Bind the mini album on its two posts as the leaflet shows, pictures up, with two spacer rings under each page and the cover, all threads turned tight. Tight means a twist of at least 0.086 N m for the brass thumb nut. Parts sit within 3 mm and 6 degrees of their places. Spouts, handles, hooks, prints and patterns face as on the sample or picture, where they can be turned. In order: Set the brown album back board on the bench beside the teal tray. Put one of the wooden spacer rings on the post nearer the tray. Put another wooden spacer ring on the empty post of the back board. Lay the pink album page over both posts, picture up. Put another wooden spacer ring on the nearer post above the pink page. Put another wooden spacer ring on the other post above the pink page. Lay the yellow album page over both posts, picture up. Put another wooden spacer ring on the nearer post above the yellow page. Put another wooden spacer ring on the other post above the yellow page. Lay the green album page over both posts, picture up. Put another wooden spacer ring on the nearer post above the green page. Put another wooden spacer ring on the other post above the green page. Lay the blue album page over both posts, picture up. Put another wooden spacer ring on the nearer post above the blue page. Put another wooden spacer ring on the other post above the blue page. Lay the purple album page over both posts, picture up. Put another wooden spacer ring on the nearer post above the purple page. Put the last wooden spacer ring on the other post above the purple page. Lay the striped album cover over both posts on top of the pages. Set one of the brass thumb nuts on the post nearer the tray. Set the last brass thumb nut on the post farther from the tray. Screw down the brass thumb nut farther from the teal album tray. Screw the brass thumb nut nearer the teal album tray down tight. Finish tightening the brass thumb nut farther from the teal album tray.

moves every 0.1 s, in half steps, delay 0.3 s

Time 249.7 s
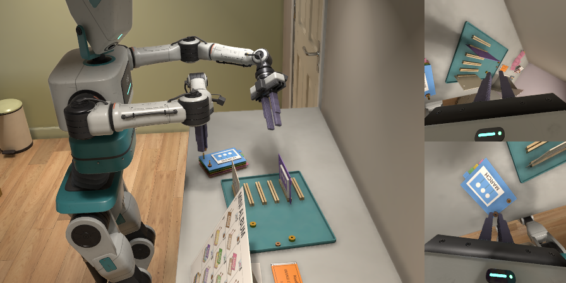C529 R478720624500600500455500411014e479643549 L542686596508562422568439458022e470643684

L506520488501474527500
L506522488501474527500
L506522488500474526500
L506524488500474526500
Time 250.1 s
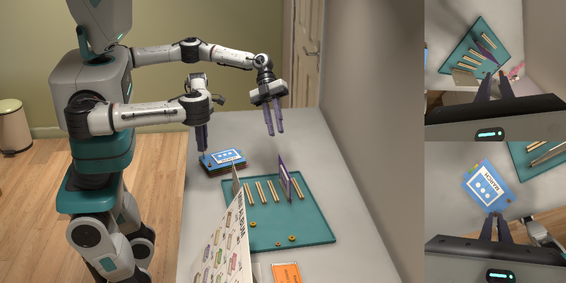C529 R478720624500600500455500411014e479643549 L543691593509566425586456472022e471643680

L507526489503474526500
L507528489502474524500
L507526489499476521500
L504528492499480518500
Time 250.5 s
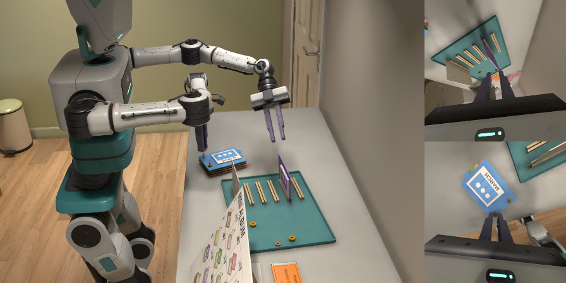C529 R478720624500600500455500411014e479643549 L544696590510568427596475491022e472643676

L503524495502486512500
L502520496501492507500
L499512498
hold
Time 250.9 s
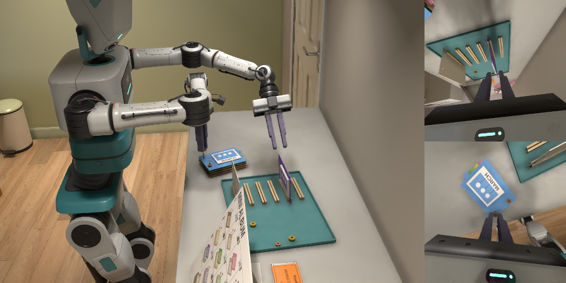C529 R478720624500600500455500411014e479643549 L546702588511570429599492508022e473645672

L501500502
hold
hold
R498500501
